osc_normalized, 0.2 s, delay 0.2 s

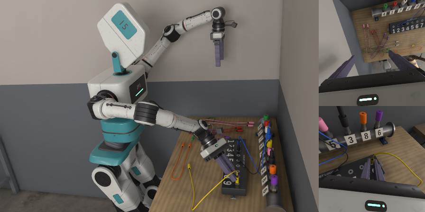R 646 -251 864, 62 -34 -70, -48 -87 0, 12. L 517 323 1216, 0 0 -100, 0 -100 0, 128. Base. Camera 746 -1303 1659, -33 86 -39, 94 31 -11

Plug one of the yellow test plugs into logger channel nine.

[0.000, 0.000, 0.000, 0.000, 0.000, 0.000, 1.00, 0.000, 0.000, 0.000, 0.000, 0.000, 0.000, -1.00, 0.000, 0.000, 0.000]
